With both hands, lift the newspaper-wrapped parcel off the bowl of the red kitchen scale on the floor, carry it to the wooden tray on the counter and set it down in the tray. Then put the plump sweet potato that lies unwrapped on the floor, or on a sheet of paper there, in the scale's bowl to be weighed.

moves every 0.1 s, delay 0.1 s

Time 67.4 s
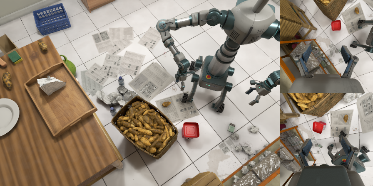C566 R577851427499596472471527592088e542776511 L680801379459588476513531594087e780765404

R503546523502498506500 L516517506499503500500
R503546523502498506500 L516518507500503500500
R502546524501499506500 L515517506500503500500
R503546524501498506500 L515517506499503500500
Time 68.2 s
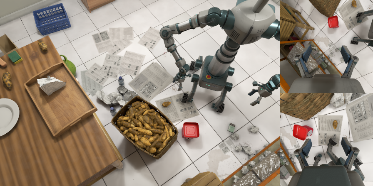C566 R578893447482596477461515591088e551794513 L693817384456587479522533592087e794769415

R502542522502499506500e519525500 L515516506499503500500
R502535518501499505500e517521499 L512513505500503500500
R502525513501499504500 L508509503500502500500
R501512507 L504504502
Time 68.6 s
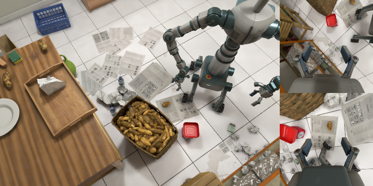C566 R579912456475594478458509590088e558804514 L699824387455587480526534590087e799769420

hold
hold
hold
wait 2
R499499500
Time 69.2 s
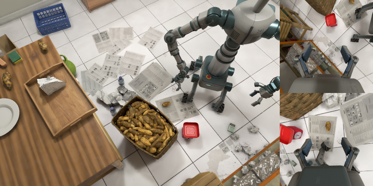C566 R579915458473594479458508590088e560806514 L700826387455587480527534590087e799769421

R498499500 L499499501
hold
hold
hold
R501500500 L500500501
